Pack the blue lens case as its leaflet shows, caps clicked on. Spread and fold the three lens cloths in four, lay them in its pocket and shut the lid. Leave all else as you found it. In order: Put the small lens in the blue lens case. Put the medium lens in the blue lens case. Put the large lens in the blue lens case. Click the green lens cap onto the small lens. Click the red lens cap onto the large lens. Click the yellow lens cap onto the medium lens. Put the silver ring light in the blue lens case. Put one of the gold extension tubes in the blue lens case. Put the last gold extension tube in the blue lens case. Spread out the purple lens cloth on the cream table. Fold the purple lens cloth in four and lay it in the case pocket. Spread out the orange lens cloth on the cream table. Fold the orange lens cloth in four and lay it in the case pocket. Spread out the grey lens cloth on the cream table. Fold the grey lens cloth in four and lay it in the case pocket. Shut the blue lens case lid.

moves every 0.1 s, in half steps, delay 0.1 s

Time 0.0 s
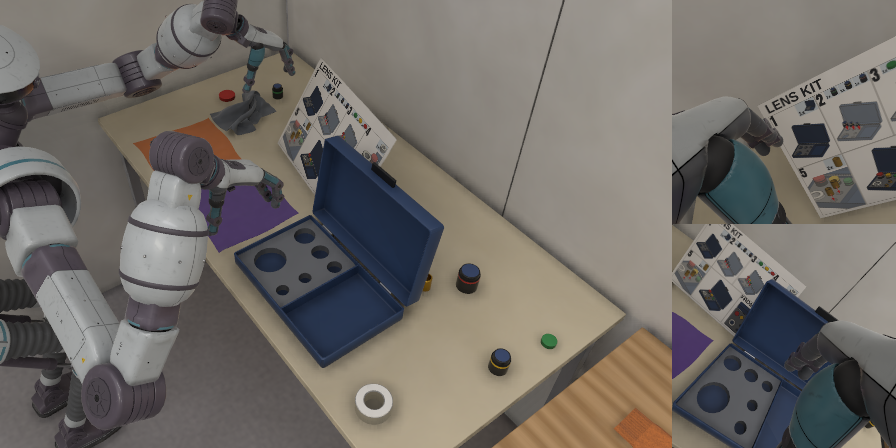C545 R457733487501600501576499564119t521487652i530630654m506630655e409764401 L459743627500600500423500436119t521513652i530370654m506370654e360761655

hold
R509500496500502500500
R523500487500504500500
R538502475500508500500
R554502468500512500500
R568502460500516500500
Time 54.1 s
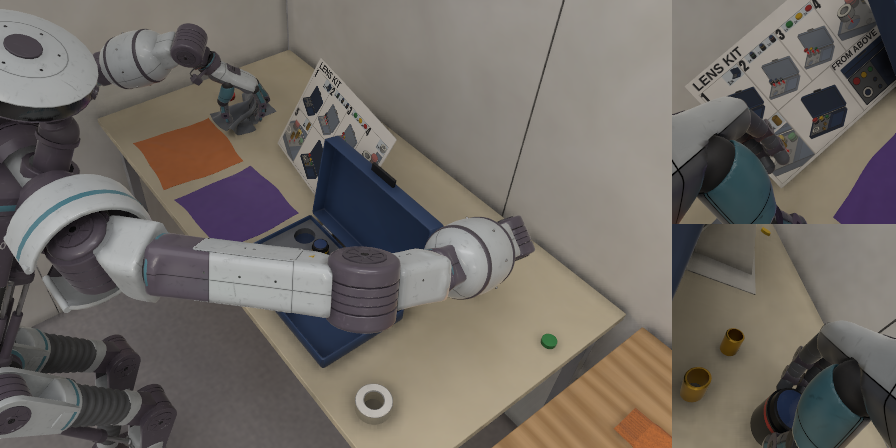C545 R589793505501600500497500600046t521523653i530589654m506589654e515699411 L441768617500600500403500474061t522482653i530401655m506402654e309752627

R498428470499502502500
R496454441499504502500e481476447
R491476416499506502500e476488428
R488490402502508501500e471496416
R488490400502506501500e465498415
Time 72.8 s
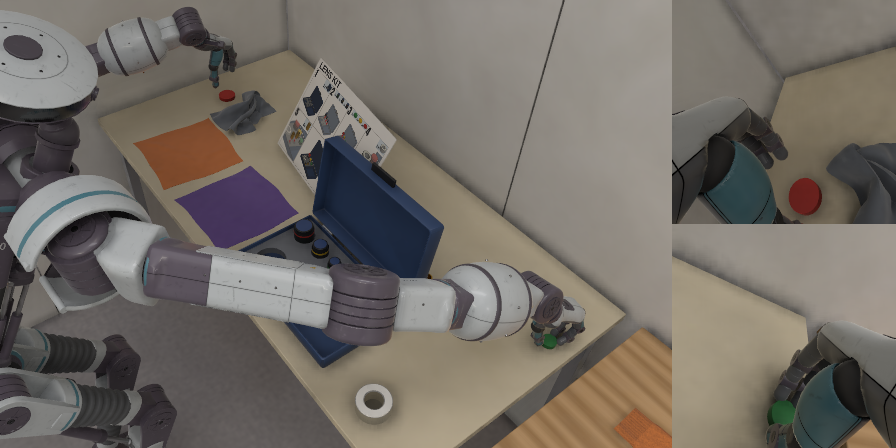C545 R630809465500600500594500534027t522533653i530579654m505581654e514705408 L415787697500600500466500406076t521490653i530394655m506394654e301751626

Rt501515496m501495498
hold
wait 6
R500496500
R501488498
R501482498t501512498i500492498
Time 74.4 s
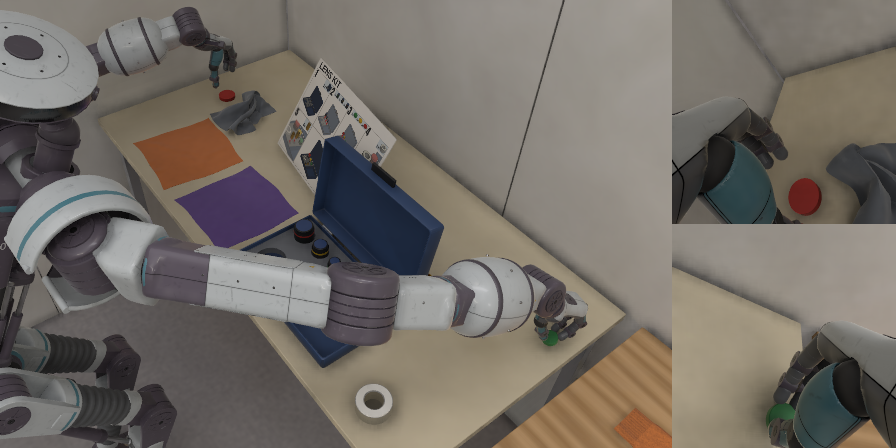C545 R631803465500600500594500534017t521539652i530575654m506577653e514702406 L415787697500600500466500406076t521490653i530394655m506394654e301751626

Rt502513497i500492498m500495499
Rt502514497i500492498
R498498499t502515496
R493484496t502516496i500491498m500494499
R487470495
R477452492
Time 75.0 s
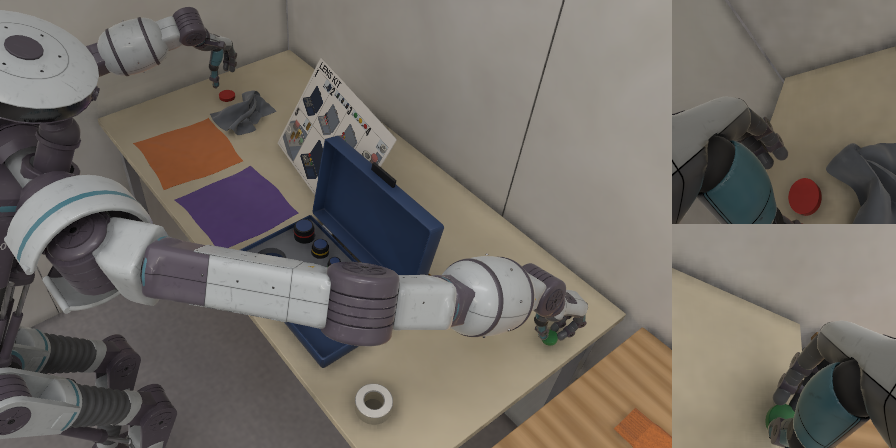C545 R630803465500600500594500534016t521539653i530574654m506576654e514701405 L415787697500600500466500406076t521490653i530394655m506394654e301751626

R465442490500498500500
R446448486502492501500
R428464486501488503500
R416480483499484502500
R408490484499480502500
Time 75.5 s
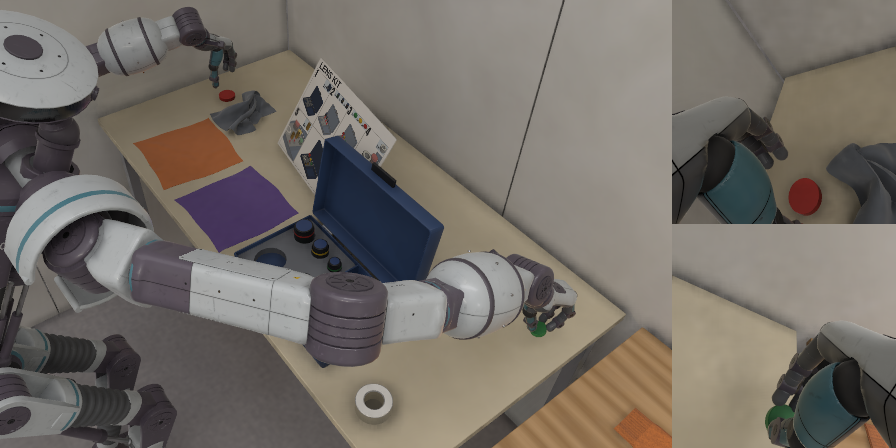C545 R620791462501600500593499538015t521538653i530573655m506576655e507692390 L415787697500600500466500406076t521490653i530394655m506394654e301751626

R405496482501478503500
R402496483501478503500
R402496483501478503500
R403496486501478503500
R404496484501478503500t503517495
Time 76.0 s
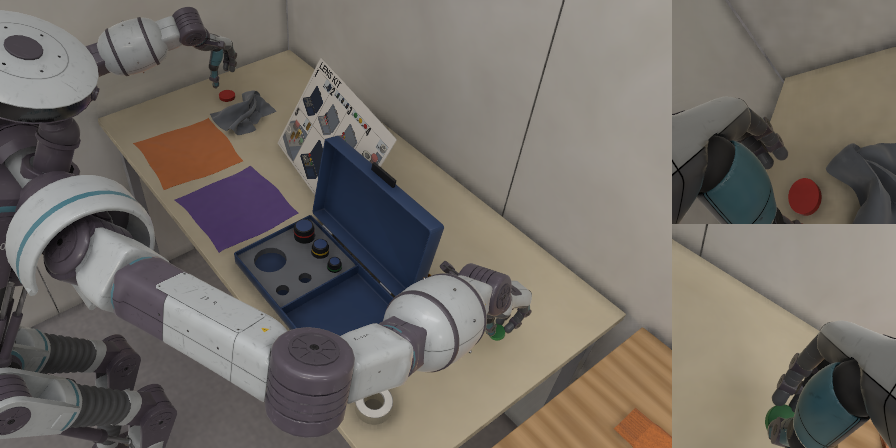C545 R593788457501600500583499555015t521538653i530573655m506576655e494698365 L415787697500600500466500406076t521490653i530394655m506394654e301751626

R404496484501478503500
R402496483501478503500
R402494483501478503500
R404494484501478503500e436572451
R404496484500478504500e440560460
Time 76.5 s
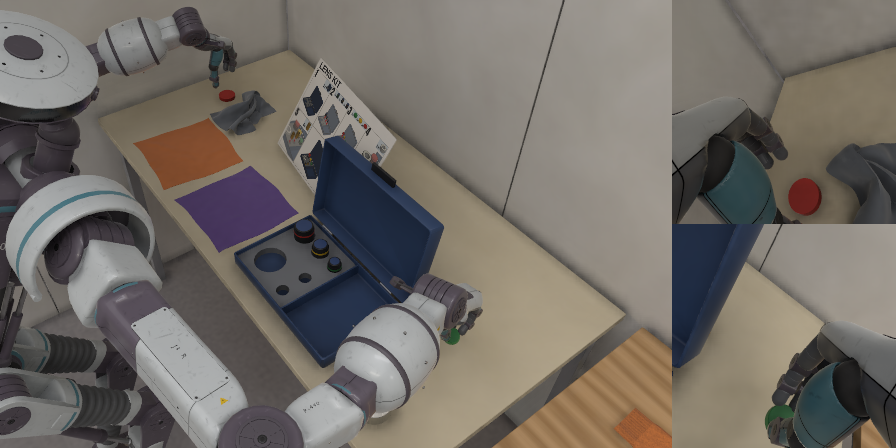C545 R567786453501600500571499570015t522538653i530573655m506575655e476718346 L415787697500600500466500406076t521490653i530394655m506394654e301751626

R406496488498478504500
R410498498499480502500
R420498525501484503500
R430500548501488503500
R437502566499490502500
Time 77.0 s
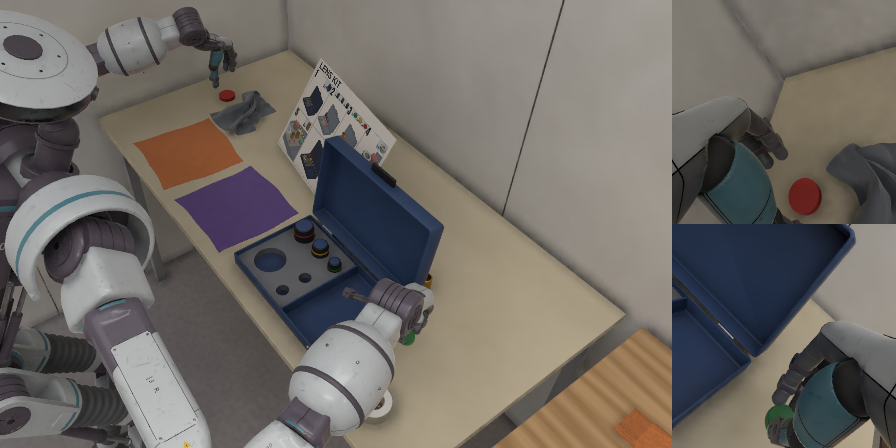C545 R543785453501600501557499582015t522538653i530573655m506575655e462732338 L415786697500600500466500406076t521490653i530394655m506394654e301751626

R438504571499490502500
R439502574499490502500
R437502573499492502500
R437502573502492501500
R439502574502492501500
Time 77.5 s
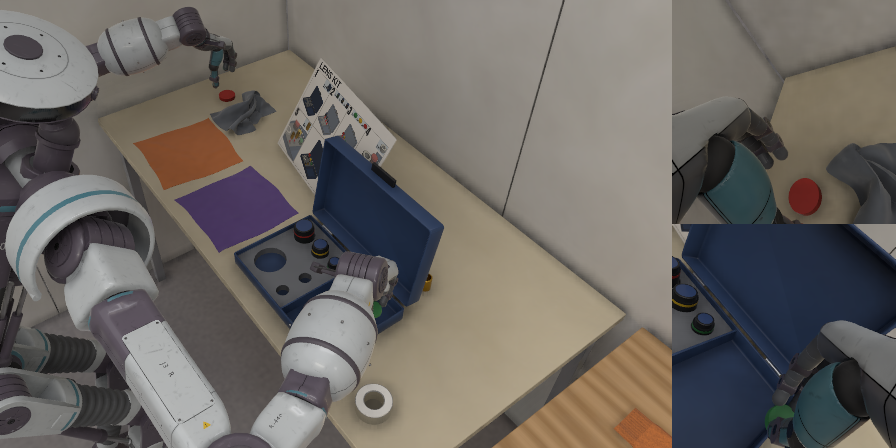C545 R526785472500600499550501587015t522538653i530573655m506575655e472723343 L415787697500600500466500406076t521490653i530394655m506394654e301751626

R439502574502492501500
R442502573502492501500
R449506577502492501500e567426569
R460512581e571424591
R474520586500498500500e574428607
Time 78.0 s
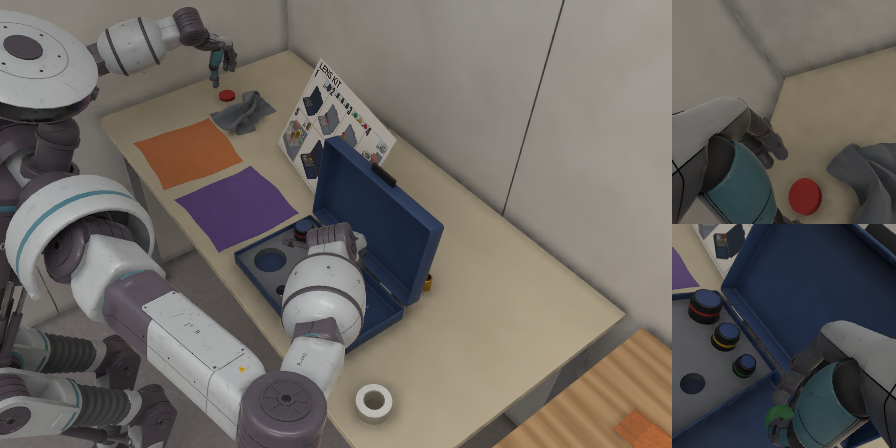C545 R510786492500600500543500590015t522538653i530573655m506575655e488703358 L415787697500600500466500406076t521490653i530394655m506394654e301751626

R484520587
R487522577
R491522559
R495524534
R500522513
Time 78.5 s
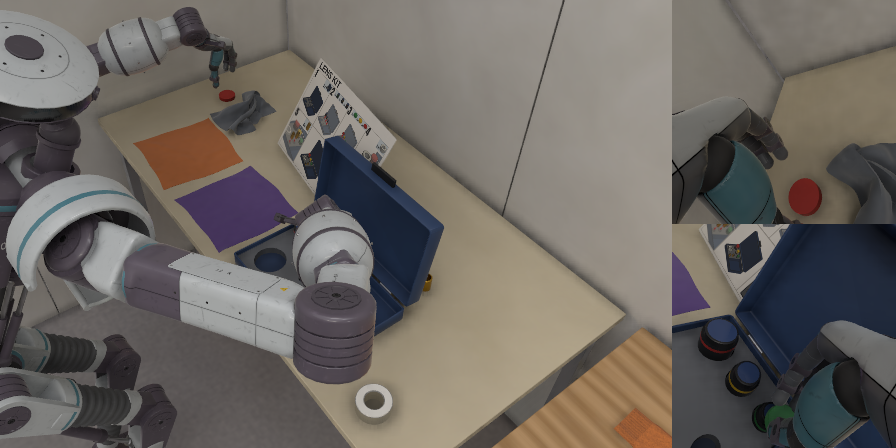C545 R505792513500600499542501591015t522538653i530573655m506575655e504689385 L415787697500600500466500406076t521490653i530394655m506394654e301751626

R499514502
hold
hold
hold
hold
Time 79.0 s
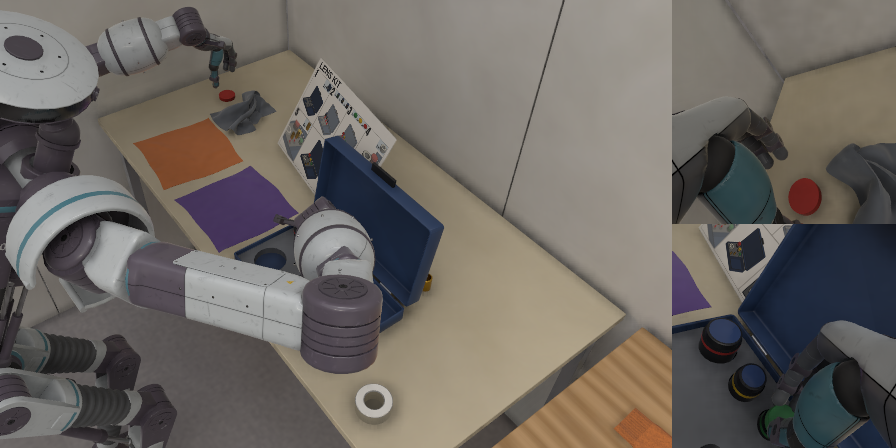C545 R504795515500600500542500591015t522538653i530573655m506575655e506690388 L415787697500600500466500406076t521490653i530394655m506394654e301751626

R502500501
R502500501497498501500
R501500503492496502500t503517494i499493497
R503500504491494504500
R503500504489492503500
R501500503489492503500
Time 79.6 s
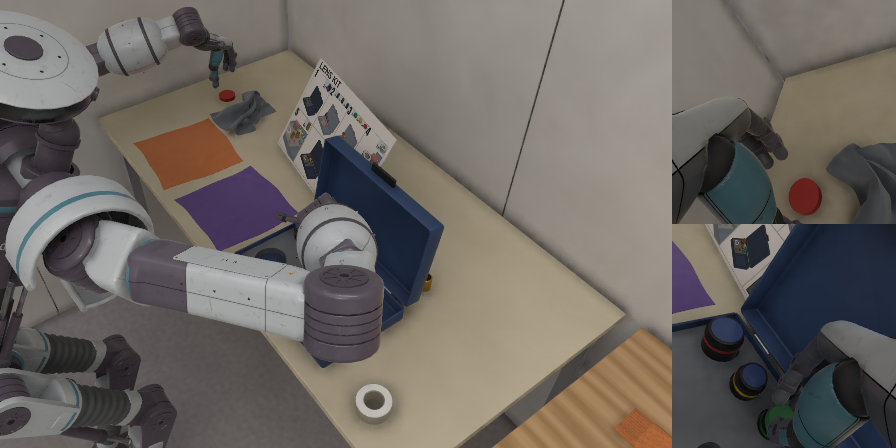C545 R505795516498600496540505592016t522538653i530574654m506576655e507687391 L415787697500600500466500406076t521490653i530394655m506394654e301751626

R503500504488494505500
R503500504488494505500
R502500505486492504500
R502500505486492504500
R501500503488492505500
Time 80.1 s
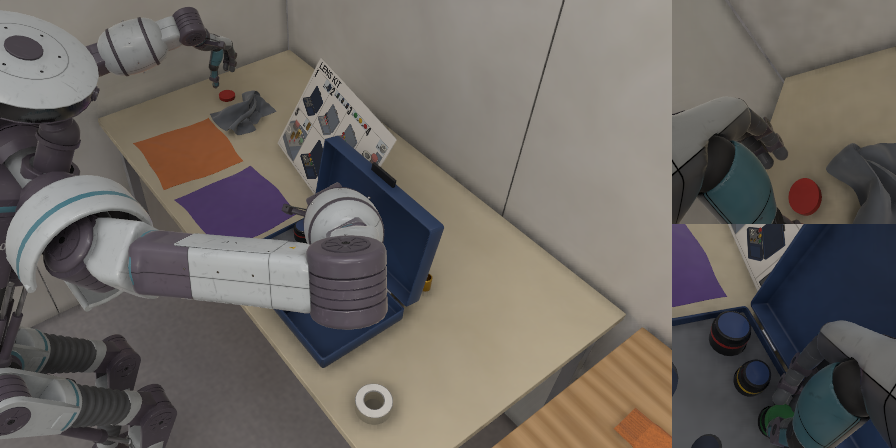C545 R505795516495599485533516593016t522538653i530574654m506576655e508679401 L415787697500600500466500406076t521490653i530394655m506394654e301751626

R501500503488494505500
R503500504489494503500
R502500505489492503500
R500500504488492505500
R500500504488494505500
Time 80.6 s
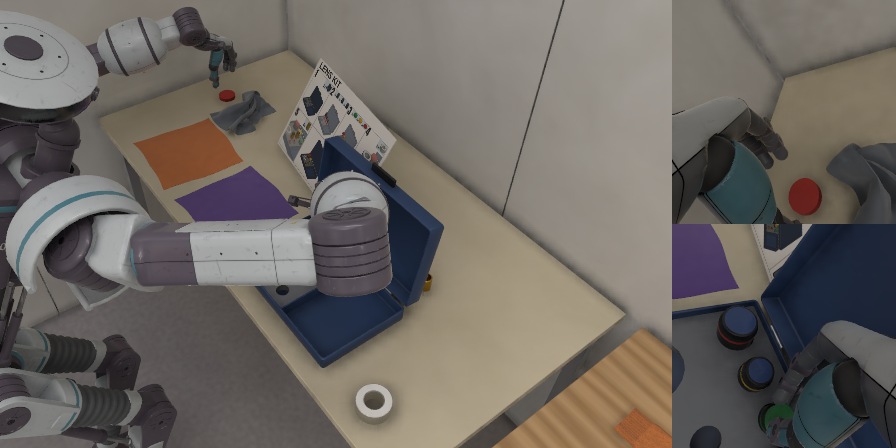C545 R505795517493596474526527593016t522538653i530574654m506576655e509674410 L415787697500600500466500406076t521490653i530394655m506394654e301751626

R501502503489494503500
R501500503492494502500
R501500503494496503500
R501500503495498502500t501517495i499493498m501494497
hold
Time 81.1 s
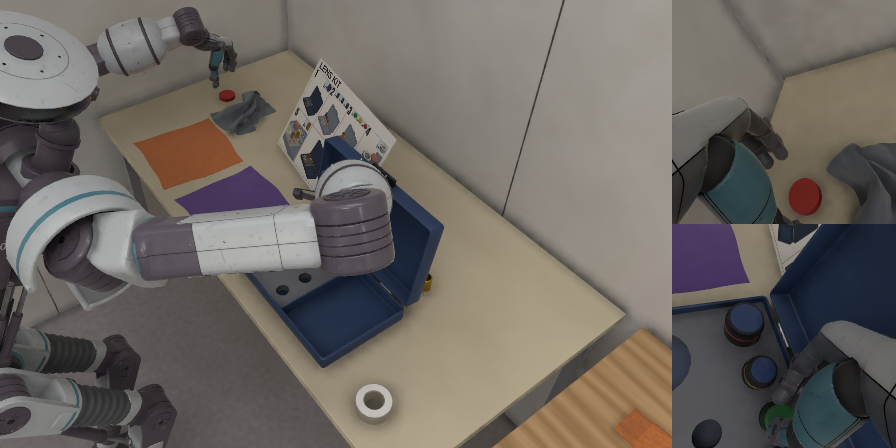C545 R505795517492593465520536591016t522538653i530574654m506576655e510672417 L415787697500600500466500406076t521490653i530394655m506394654e301751626

hold
Rt501515496i500490497m500495498
hold
hold
hold
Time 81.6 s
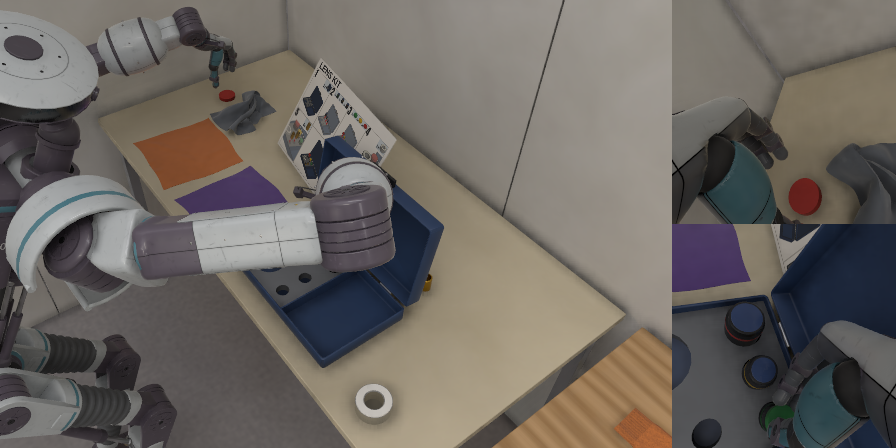C545 R505795518492593464519537591016t522538653i530573654m506576654e510671418 L415787697500600500466500406076t521490653i530394655m506394654e301751626

R498500499503500499500
R498502499504500497500
R499502497502500496500
R500500500502500496500
R500500500504500497500
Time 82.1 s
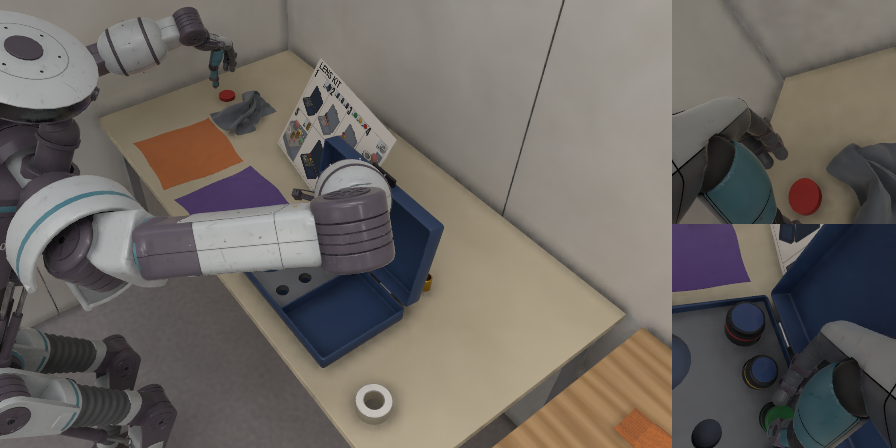C545 R505796517493594466520535592016t521538653i530573654m506575654e510671417 L415787697500600500466500406076t521490653i530394655m506394654e301751626

R500500500504500497500
R498500499502500496500
R498500499502500496500
R498502499
R500506500501500498500
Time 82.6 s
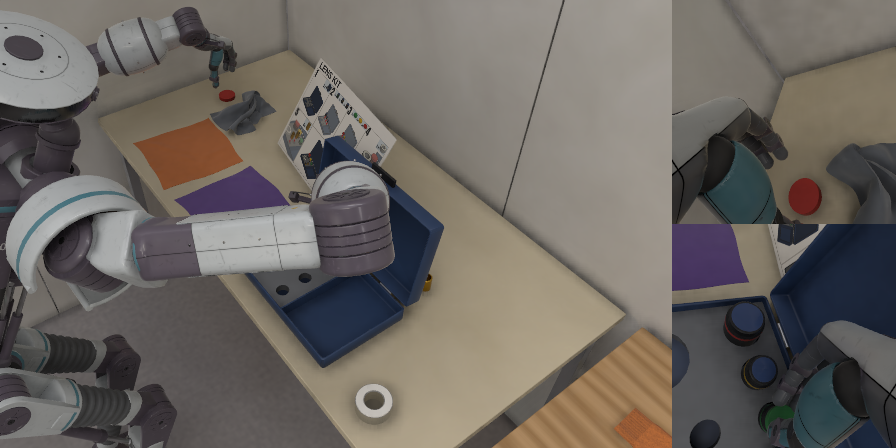C545 R505796517496595468521532592016t521538653i530573654m506575654e510671415 L415787697500600500466500406076t521490653i530394655m506394654e301751626

R500510500
R500510500
R500512500
R500516500
R500500500t504517495i500495498
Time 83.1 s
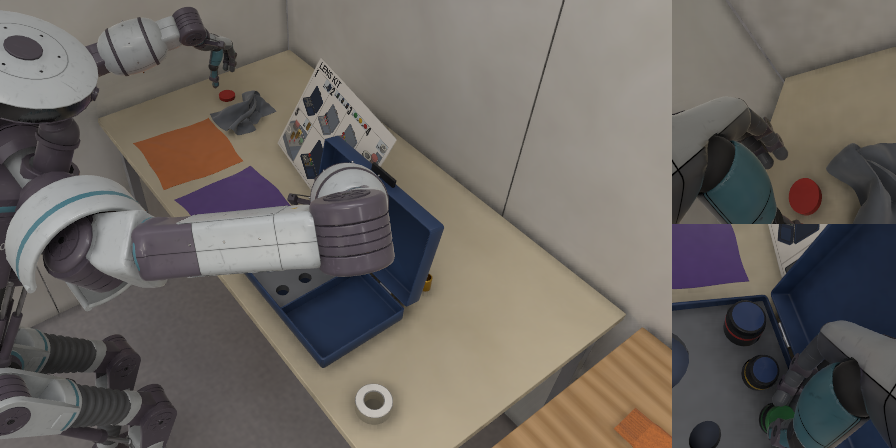C545 R505797518497595468521532593015t521537653i530571654m506574653e510672416 L415786697500600500466500406076t521490653i530394655m506394654e301751626

Rt501510497i500495499m500497500
Rt499501500i500498499
R501502498t498495502i500499500m500500501
Rt498494502
Rt498496501
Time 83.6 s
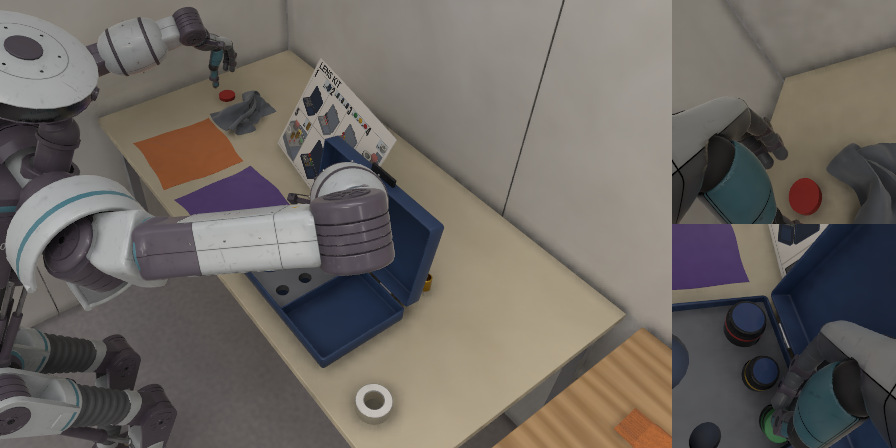C545 R505797518497595468521532593001t522548651i530567652m506571653e510672416 L415787697500600500466500406076t521490653i530394655m506394654e301751626

Rt500500501i500501500m500502500
Rt501501500i499504500m501504500
R501502498
Ri499504500m501504500
Ri499504500m500504500
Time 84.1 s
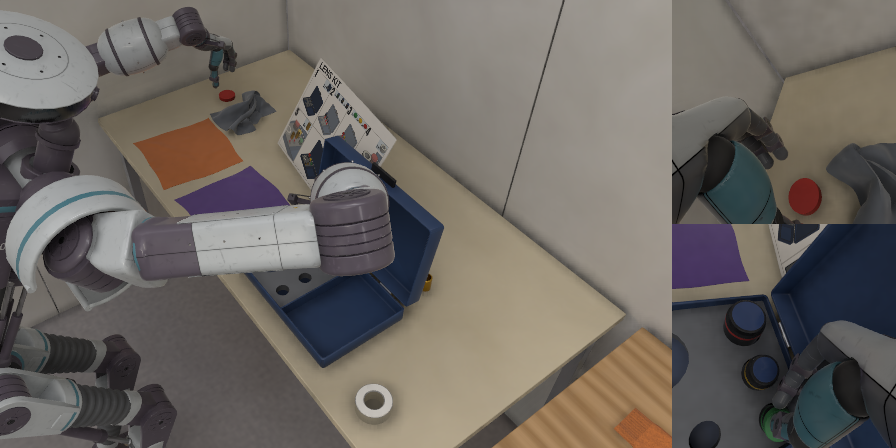C545 R505797517497595468521532592006t522545652i529570652m507573653e510672416 L415787697500600500466500406076t521490653i530394655m506394654e301751626

Ri500504500m500504499
Ri501504500m499504499
Ri501504500m499506500
Ri501504500m499506501
hold
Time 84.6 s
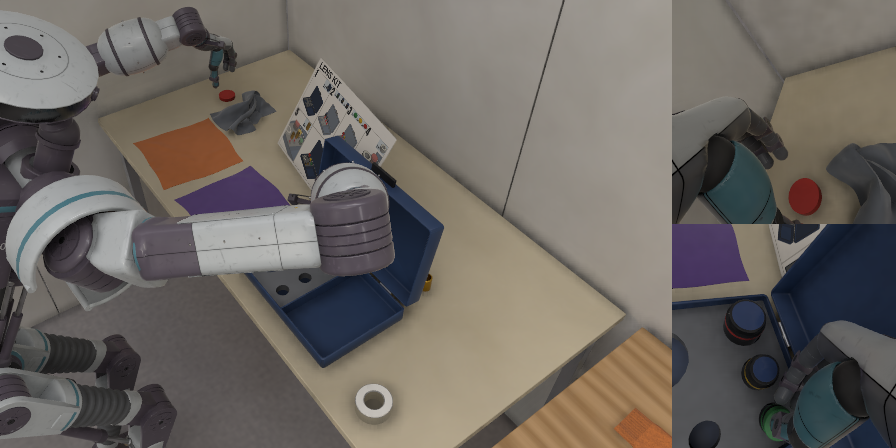C545 R505797517496595468521532592012t522545652i529576652m506579652e510672416 L415787697500600500466500406076t521490653i530394655m506394654e301751626

hold
hold
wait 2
R501502503
hold
R501502503
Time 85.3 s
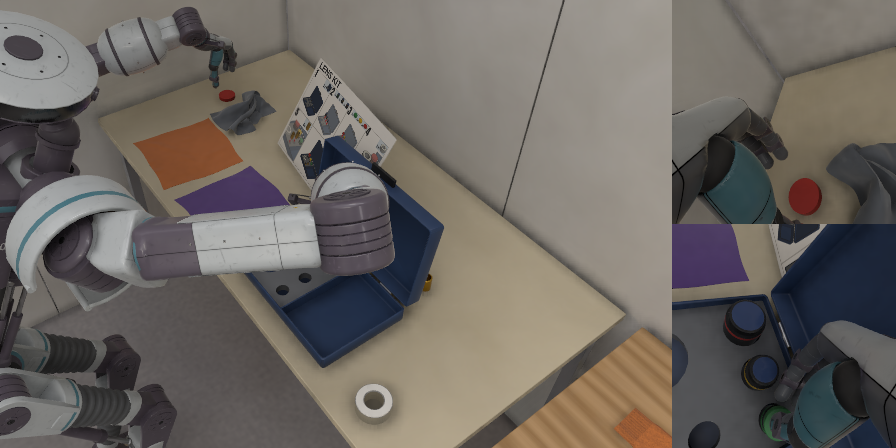C545 R505797518496595468521532592015t522545652i530579652m506583653e510672416 L415787697500600500466500406076t521490653i530394655m506394654e301751626

R501500503i500500501m500500501
R501500503i500499501
Ri500499501m500499501
R501502503i500500501m500499501
hold
R500504500
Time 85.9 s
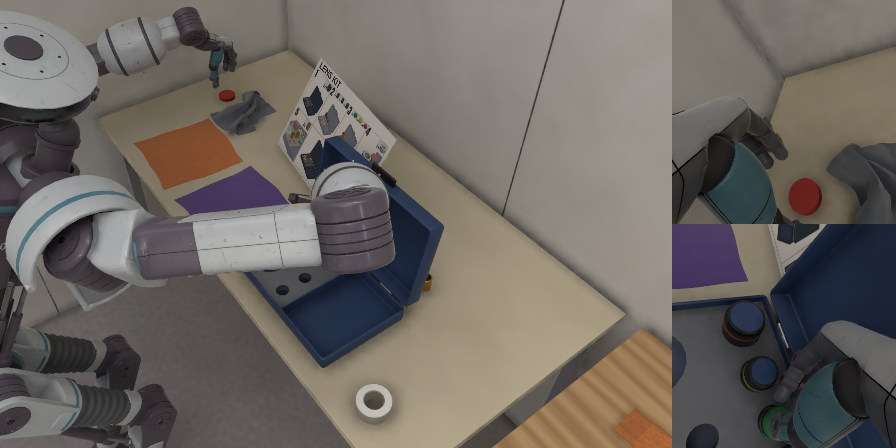C545 R505798518496595468521532592015t522545652i530578654m506583654e510672417 L415787697500600500466500406076t521490653i530394655m506394654e301751626

R500504500
R500506500
R502506501
R502506501
hold
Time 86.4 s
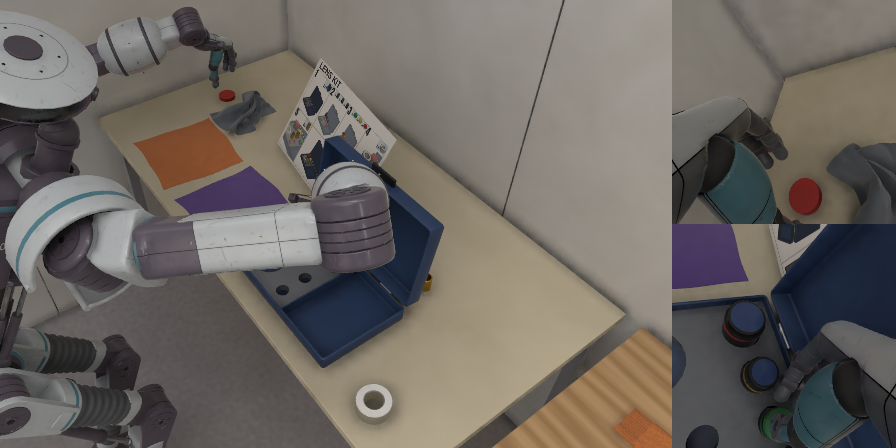C545 R505798519496595468521532592016t522544652i530579654m506582654e511672418 L415787697500600500466500406076t521490653i530394655m506394654e301751626

R501508498
R501510498
R500500500
R501500498
hold
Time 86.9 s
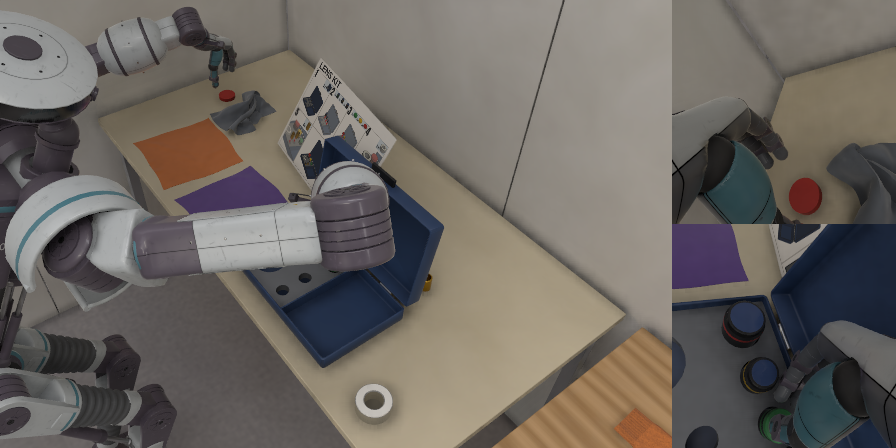C545 R505798519496595468521532592017t522543652i530579654m506582654e511672418 L415787697500600500466500406076t521490653i530394655m506394654e301751626

hold
hold
hold
hold
R501504498
R501506498
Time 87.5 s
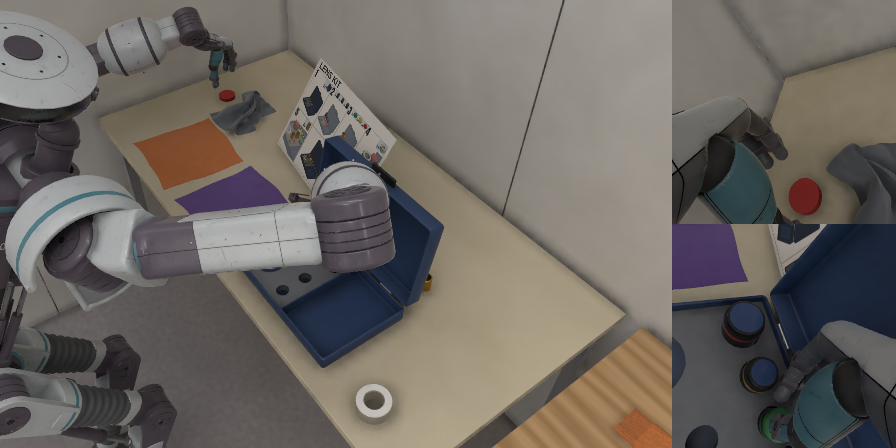C545 R505798519496595468521532592017t523543652i530579654m506582654e510672418 L415787697500600500466500406076t521490653i530394655m506394654e301751626

hold
R501508498
R501508498
R501510498
hold
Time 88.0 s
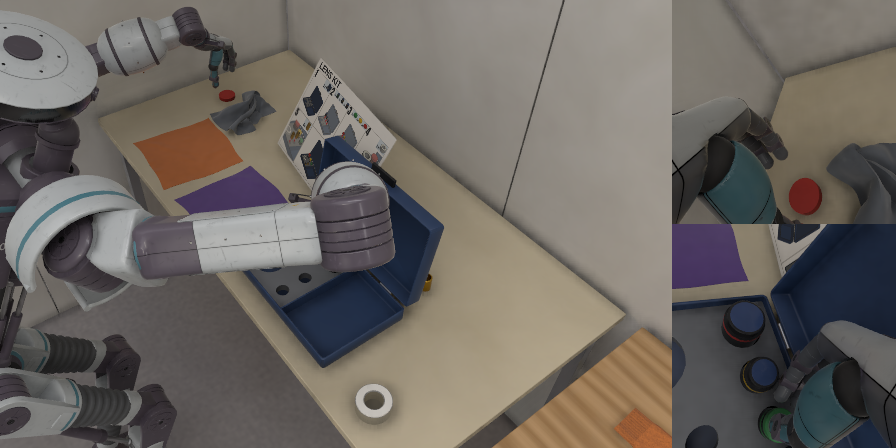C545 R505798519496595468521532592016t522544652i530579654m506582654e511672418 L415787697500600500466500406076t521490653i530394655m506394654e301751626

R501512498
hold
R502514496
hold
R502516496
R502518496
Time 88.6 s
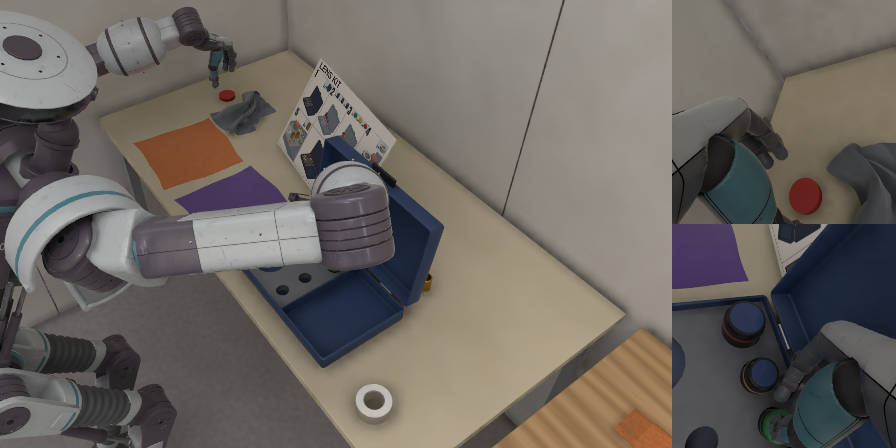C545 R505798519496595468521532592018t522542652i530579654m506582654e511672419 L415787697500600500466500406076t521490653i530394655m506394654e301751626

hold
R503520495
hold
R503502499500500500500
R502502496502500501500t500502500m500501500
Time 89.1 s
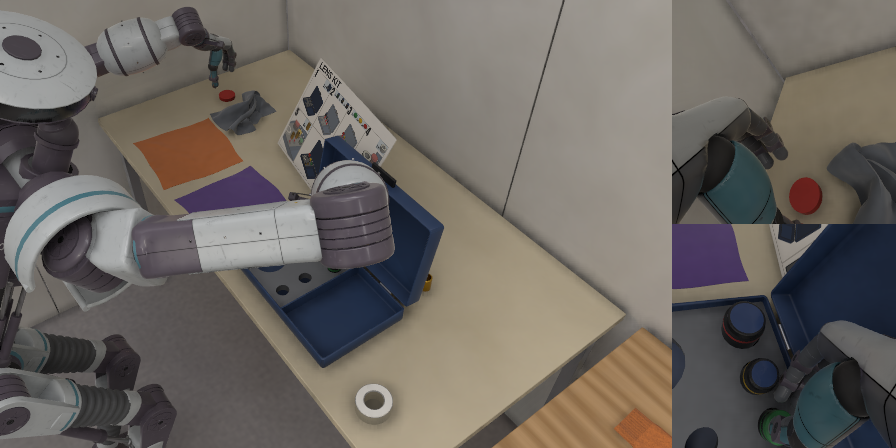C545 R505798519496594467521533592018t522542652i530579654m506582654e511672419 L415787697500600500466500406076t521490653i530394655m506394654e301751626

Rt500501500
hold
hold
hold
Rm500499500
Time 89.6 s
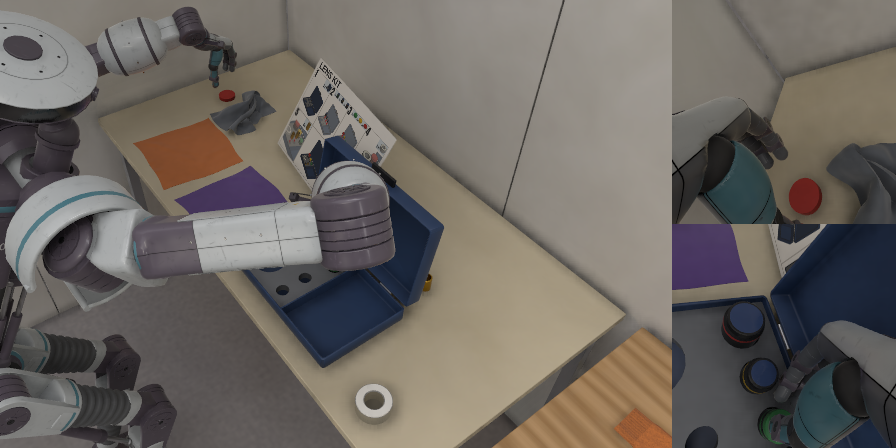C545 R505798519496595468521532592018t522543653i530579654m506583654e511672418 L415786697500600500466500406076t521490653i530394655m506394654e301751626

R500510496503500499500t500502500
R500514496
R500520496
R502524496
R502526496t500502500
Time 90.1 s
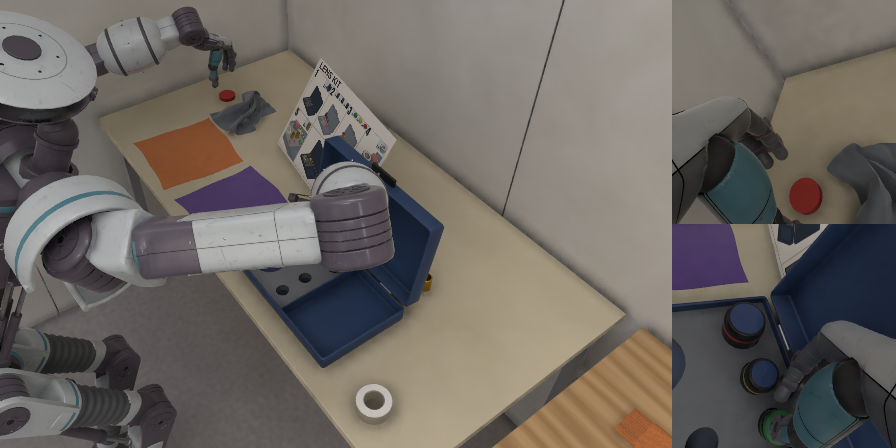C545 R505798519497595468521532593018t521542653i530579654m506582654e511672418 L415786697500600500466500406076t521490653i530394655m506394654e301751626

R503528495
Rt501503499
R503530490m500501500
Rm500502500
Rt501503500m500503500
hold
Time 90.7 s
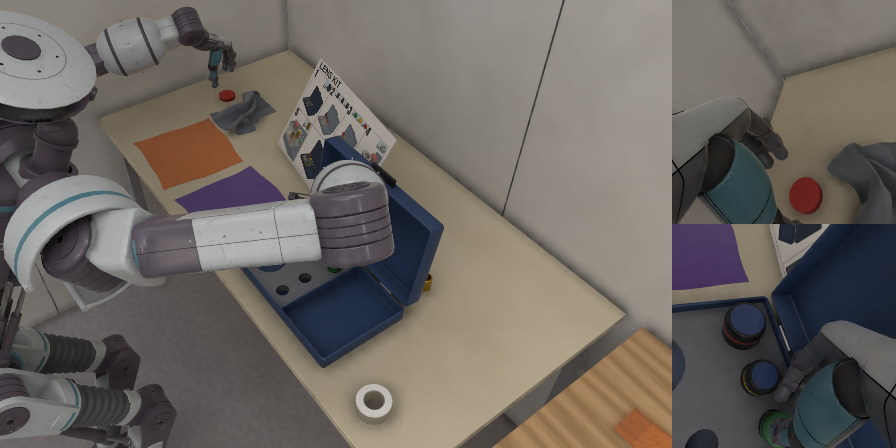C545 R505798520496595468521532592020t521540653i530579654m506582654e511672420 L415786697500600500466500406076t521490653i530394655m506394654e301751626

Rm500504501
hold
Rm499504502
Rt501502500
hold
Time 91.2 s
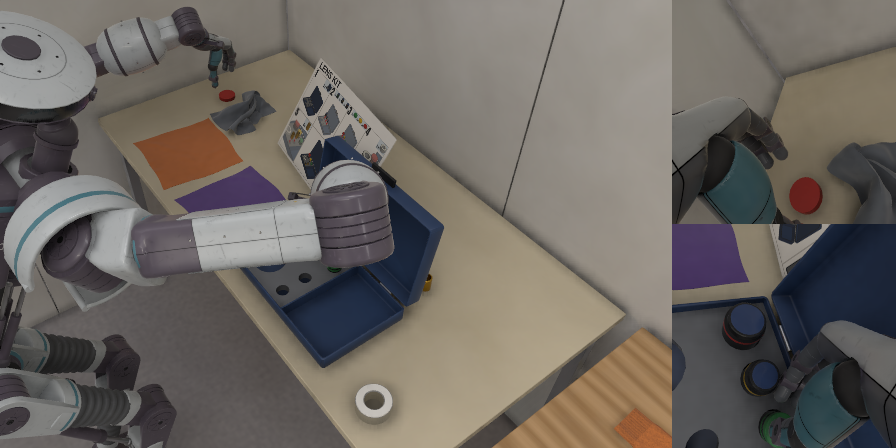C545 R505798520496595468521532592021t520539653i530579654m506583654e511672420 L415786697500600500466500406076t521490653i530394655m506394654e301751626

R504504500500500500500t501501500m500503501
R504506497t500501500m500501500
R504512493504500500500t500499500m500500499
R501504489504502500500t499499500i500501500m500501500
R503492490504502500500t499498500i500502500m500502500
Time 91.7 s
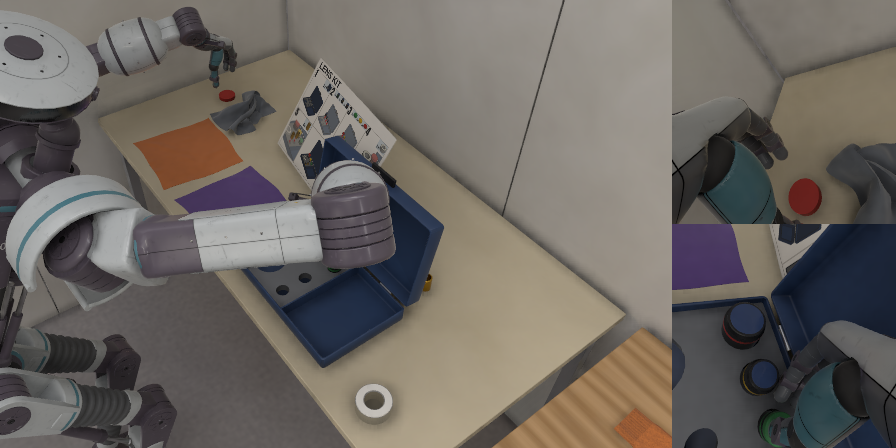C545 R505798520497595468520532592020t521540653i530579654m506582654e511672419 L415787697500600500466500406076t521490653i530394655m506394654e301751626

R502490492508504498500t499497500m500502500
R500492491513508498500t500493500i500504500m500504500
R499496490513510498500t501491500i500507500m500507500
R499496490514510496500t501488500i500510500m500509500
R500498491515510497500t501490500i500510500m500509500
